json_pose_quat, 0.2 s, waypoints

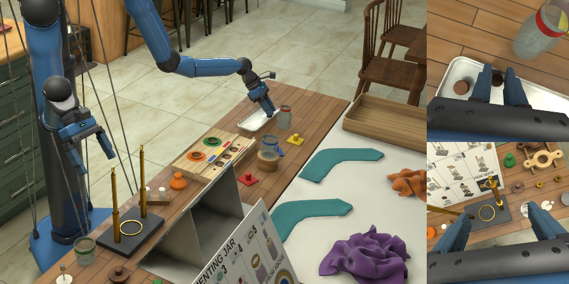R 404 -395 275, 60 -8 -80, -13 -99 0, 94. L 528 565 32, 60 9 -79, 14 -99 0, 23. Base. Camera 1252 -1352 1133, -39 75 -53, 88 48 4
{"right": {"position": [0.404, -0.395, 0.275], "rotation": [0.024, 0.946, -0.063, 0.318], "gripper": 0.094}, "left": {"position": [0.528, 0.565, 0.032], "rotation": [0.022, -0.944, -0.067, -0.321], "gripper": 0.023}, "base": [0.000, 0.000, 0.000]}

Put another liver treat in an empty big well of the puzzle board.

{"left": {"position": [0.528, 0.563, 0.049], "rotation": [0.022, -0.946, -0.067, -0.317], "gripper": 0.019}}
